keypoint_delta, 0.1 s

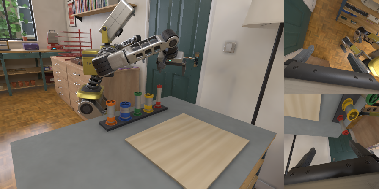R 158 152 826, 22 77 61, -94 0 33, 110. L -20 200 1507, 13 98 -12, -65 0 -76, 110. Base. Camera 427, 1 32 95, 100 -4 0

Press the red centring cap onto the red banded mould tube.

done
